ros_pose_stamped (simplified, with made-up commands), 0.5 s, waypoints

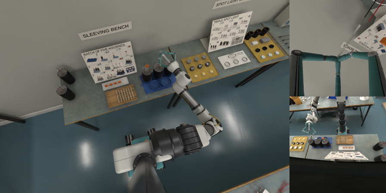R 670 -296 346, 94 33 4, -33 94 0, 0, tips 0 -7 166, 5 4 167, -5 4 168. Base. Camera 33 -23 1158, 35 -8 -93, -24 -97 0
pose: {position: {x: 0.6697, y: -0.2960, z: 0.3459}, orientation: {x: -0.116, y: 0.685, z: 0.120, w: 0.710}}
gripper: {position: 0.0004}
thumb: {thumb_x: 0.0000, thumb_y: -0.0074, thumb_z: 0.1663}
index: {index_x: 0.0050, index_y: 0.0040, index_z: 0.1671}
middle: {middle_x: -0.0047, middle_y: 0.0037, middle_z: 0.1675}
base: {forward: 0.0000, left: 0.0000, turn_left: 0.000}

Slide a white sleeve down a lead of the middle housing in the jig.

pose: {position: {x: 0.6694, y: -0.2954, z: 0.2895}, orientation: {x: -0.116, y: 0.685, z: 0.120, w: 0.710}}
gripper: {position: 0.0002}
thumb: {thumb_x: 0.0000, thumb_y: -0.0041, thumb_z: 0.1651}
index: {index_x: 0.0012, index_y: 0.0007, index_z: 0.1644}
middle: {middle_x: -0.0004, middle_y: 0.0002, middle_z: 0.1643}
base: {forward: 0.0000, left: -0.0001, turn_left: 0.000}
